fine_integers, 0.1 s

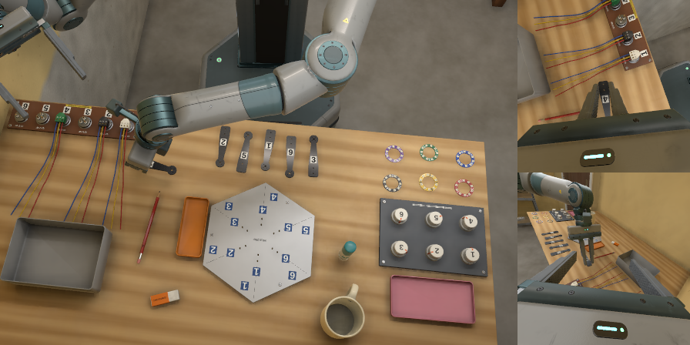R 521 -446 234, 66 63 -41, 71 -71 5, 128. L 590 -302 59, -6 -37 -93, -97 25 -3, 23. Camera 1017 -7 1108, -36 -1 -93, -3 100 0
52089,-44576,23379,-21619,-9347,-14336,12800,59009,-30184,5934,17284,-22490,3740,2339

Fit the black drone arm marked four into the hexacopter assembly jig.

52096,-44570,23372,-21632,-9359,-14340,12800,60396,-27221,7109,19565,-20733,4096,0
